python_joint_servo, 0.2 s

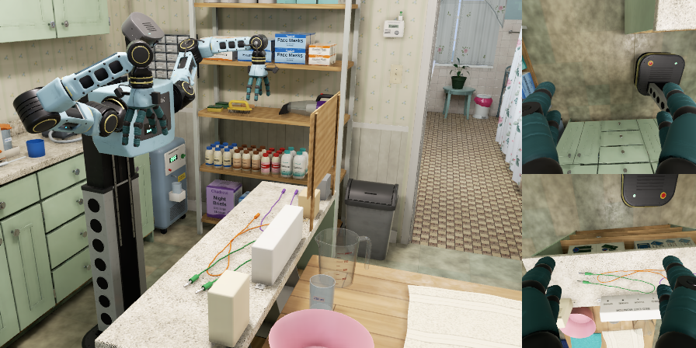R joints 168 77 -130 117 -59 115 131, 327 -340 1215, 0 0 -100, 0 100 0, 112, tips 19 -66 131, 19 66 131, -19 66 131, -19 -66 131. L joints 37 129 -29 103 -57 96 -97, 287 518 1186, 0 0 -100, 0 -100 0, 112, tips 19 66 131, 19 -66 131, -19 -66 131, -19 66 131. Torso joints 726. Base. Camera 1140 -1419 1563, -37 87 -33, 92 40 1
right.servo_j([2.925, 1.343, -2.269, 2.034, -1.035, 2.011, 2.282])
right.gripper.move(0.112)
right.move_thumb(0.019, -0.066, 0.131)
right.move_index(0.019, 0.066, 0.131)
right.move_middle(-0.019, 0.066, 0.131)
right.move_ring(-0.019, -0.066, 0.131)
left.servo_j([0.650, 2.257, -0.509, 1.801, -0.992, 1.679, -1.696])
left.gripper.move(0.112)
left.move_thumb(0.019, 0.066, 0.131)
left.move_index(0.019, -0.066, 0.131)
left.move_middle(-0.019, -0.066, 0.131)
left.move_ring(-0.019, 0.066, 0.131)
torso.move(0.726)
base.move(0.000, 0.000, 0.000)

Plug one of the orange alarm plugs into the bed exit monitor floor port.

right.servo_j([2.927, 1.345, -2.269, 2.034, -1.036, 2.013, 2.282])
left.servo_j([0.652, 2.259, -0.510, 1.803, -0.992, 1.679, -1.695])
base.move(0.023, 0.056, 0.011)
